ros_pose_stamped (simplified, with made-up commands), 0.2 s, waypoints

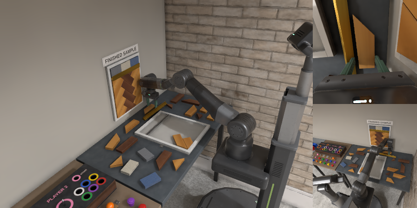R 777 -194 25, -1 0 -100, 100 -2 -1, 60. Base. Camera -152 1126 946, 49 -72 -49, -84 -54 -5
pose: {position: {x: 0.7773, y: -0.1938, z: 0.0250}, orientation: {x: -0.715, y: -0.699, z: 0.001, w: 0.003}}
gripper: {position: 0.0598}
base: {forward: 0.0000, left: 0.0000, turn_left: 0.000}

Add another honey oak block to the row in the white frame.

pose: {position: {x: 0.7780, y: -0.1933, z: 0.0250}, orientation: {x: -0.715, y: -0.699, z: 0.001, w: 0.002}}
gripper: {position: 0.0448}
base: {forward: 0.0002, left: -0.0001, turn_left: 0.001}
